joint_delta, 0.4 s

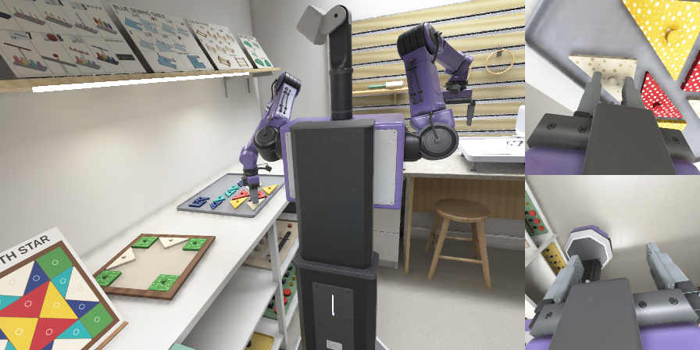R joints 162 -13 -27 98 45 -86 -5, 475 -345 323, 0 0 -100, 0 -100 0, 94. L joints 131 -4 -44 136 92 -40 28, 264 438 35, 0 0 -100, 79 62 0, 32. Torso joints 709. Base. Camera -834 -142 564, 86 41 -32, 40 -91 -11

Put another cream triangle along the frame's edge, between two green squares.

L492507505496515506486500 B500500500
